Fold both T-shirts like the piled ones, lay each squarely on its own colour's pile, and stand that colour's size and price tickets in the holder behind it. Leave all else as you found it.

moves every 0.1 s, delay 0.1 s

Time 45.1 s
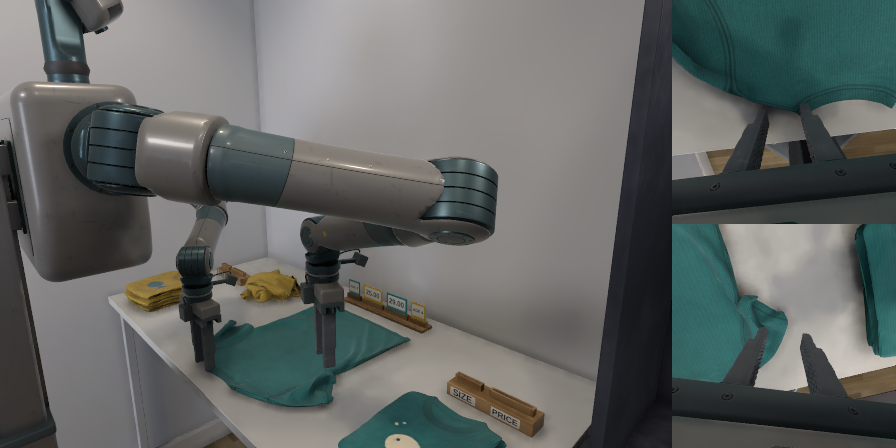C513 R490616452500600499529499404046e536522386 L413640488500600500567500426044e402547568

L493482498
L497480501500500500503
L498480503
L499480503
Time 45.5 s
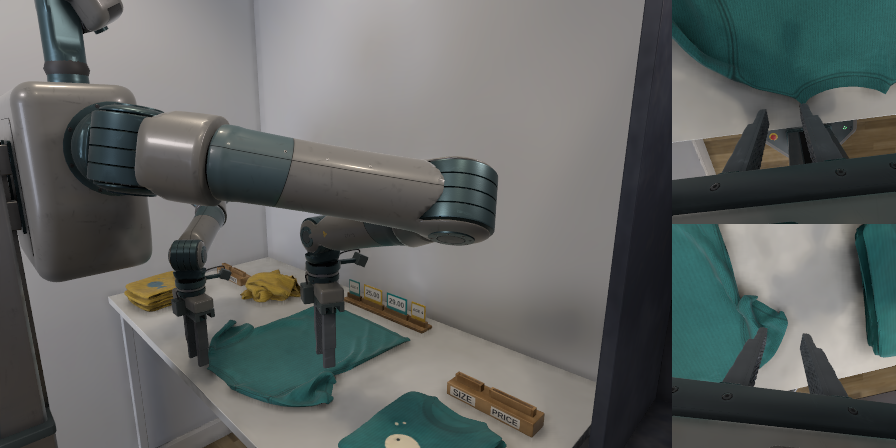C513 R491616452500600499529499404046e536522386 L411634488500600500567500426047e402544568

L499481504e503483505
L498481503e503483505
L498483503e503484504
L499487502
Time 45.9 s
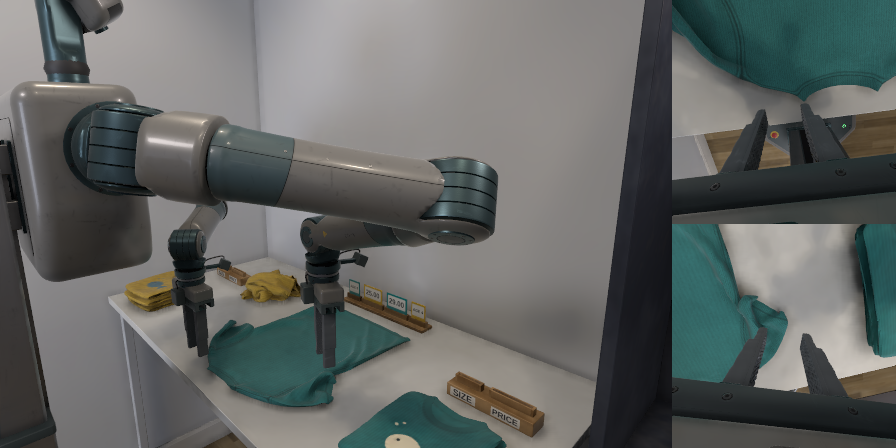C513 R490616452500600499529499404046e536522386 L411628489500600500567500426047e403540570

hold
hold
L499499500
hold
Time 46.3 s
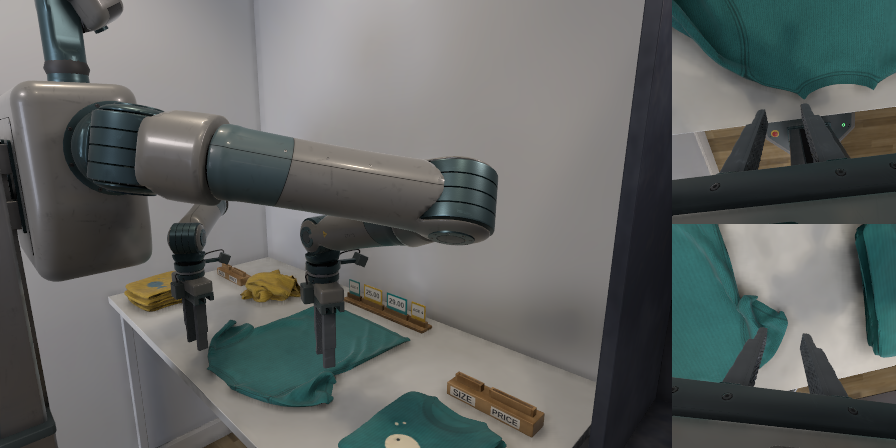C513 R490616452500600499529499404046e536522386 L411626489500600500567500426047e404538570

hold
L506489504
L513478509
L521466514
L524461517
